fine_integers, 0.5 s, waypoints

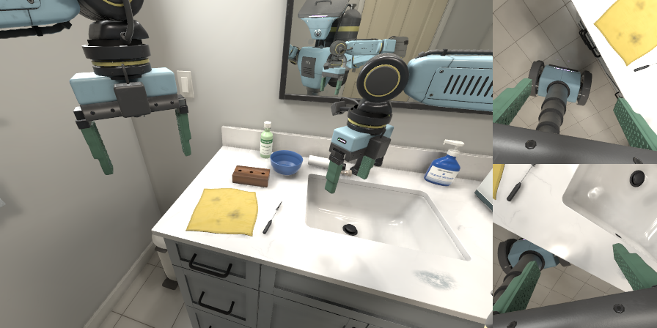R 313 -411 203, 1 0 -100, -1 -100 0, 93. L 421 -44 309, 0 0 -100, -1 -100 0, 105. Camera 100 -43 470, 74 -41 -53, -48 -88 0
31261,-41118,20260,31374,-109,97,9319,42079,-4427,30895,31386,-87,70,10484

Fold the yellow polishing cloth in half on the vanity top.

29830,-42683,11622,31153,-1615,682,7017,43081,-6220,27423,31034,-1484,1442,8583
